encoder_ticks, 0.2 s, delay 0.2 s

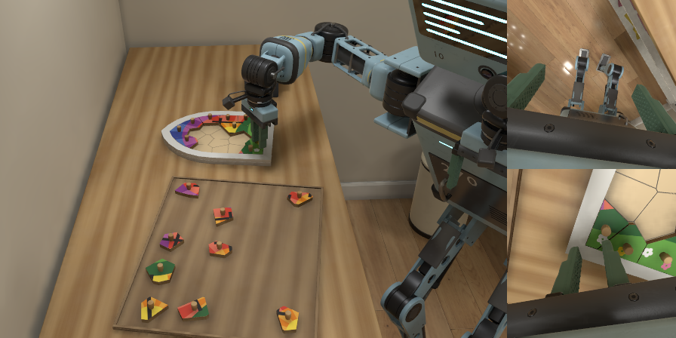R joints 124 109 -87 123 -88 95 24, 301 -535 65, 0 -1 -100, -19 -98 1, 27. L joints 139 27 -61 114 -58 115 -81, 350 107 290, 0 0 -100, 0 -100 0, 110. Torso joints 334. Base. Camera 1142 413 915, -52 -61 -60, -75 66 -1
3464,3290,1061,3443,1045,3128,2323,27,3635,2354,1358,3347,1391,3357,1125,110,334,0,0,2048

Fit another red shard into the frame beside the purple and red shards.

3454,3180,1067,3563,1062,3117,2494,27,3632,2355,1357,3349,1389,3356,1125,110,335,0,0,2048
